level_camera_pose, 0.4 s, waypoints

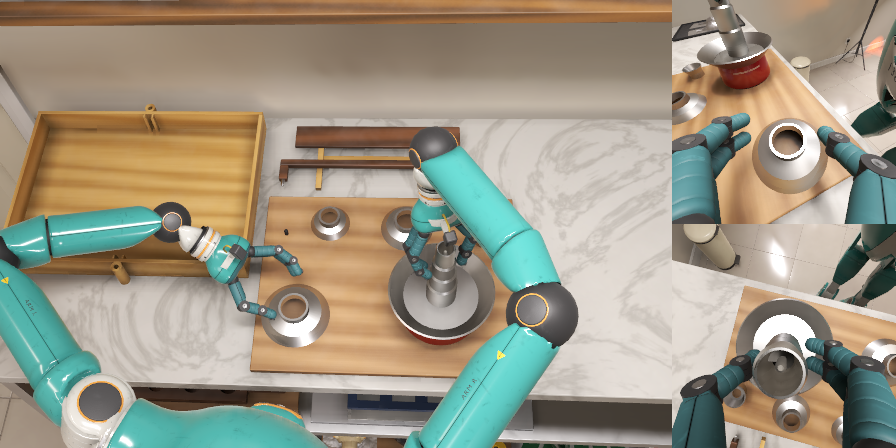R 101 1218 626, 9 94 -33, -97 0 -24, 47, tips 0 -33 145, 12 31 146, -12 31 146. L -187 1319 630, 78 53 -34, -47 13 -87, 74, tips 0 46 145, 12 -45 146, -12 -45 146. Base. Camera 2282, -6 86 50, 100 7 0
R525805406509594467403500476047t500500500i500500500m500500500 L453830407578553466453513413074t500500500i500500500m500500500 B500500500

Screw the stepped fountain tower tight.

R525805406531594486458500409045t500502500i500498500m500498500 L453830407578553466453514413073 B500501500
